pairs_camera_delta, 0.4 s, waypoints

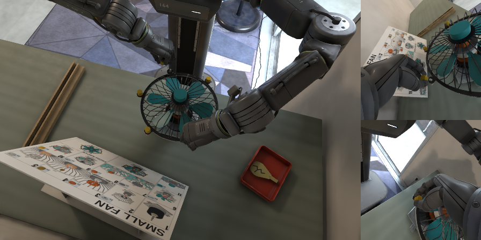R -56 -189 700, -5 42 90, 100 -6 8, 6, tips 12 28 104, 21 45 106, 5 49 105, -9 35 47, -18 35 43. L 36 51 593, -3 43 90, 100 -5 6, 7, tips 13 -28 104, 20 -49 105, 5 -47 106, -8 -36 47, -18 -35 43. Base. Camera 732, 4 -42 -90

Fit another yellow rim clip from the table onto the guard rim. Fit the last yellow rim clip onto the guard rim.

R: position x=+24 y=+8 z=+0 rotation rx=-0.2 ry=+0.6 rz=+0.3 grip=-6 thumb thumb_x=+2 thumb_y=+15 thumb_z=-5 index index_x=-3 index_y=-9 index_z=-4 middle middle_x=+1 middle_y=-7 middle_z=-3 ring ring_x=+0 ring_y=+0 ring_z=+0 little little_x=+0 little_y=+0 little_z=+0 | L: position x=-4 y=-3 z=+2 rotation rx=+0.1 ry=-0.1 rz=+0.1 grip=-7 thumb thumb_x=+0 thumb_y=-11 thumb_z=-4 index index_x=-1 index_y=+7 index_z=-2 middle middle_x=+0 middle_y=+6 middle_z=-3 ring ring_x=+0 ring_y=+1 ring_z=+0 little little_x=+0 little_y=+0 little_z=+0 | base forward=+0 left=+0 turn_left=+0.0
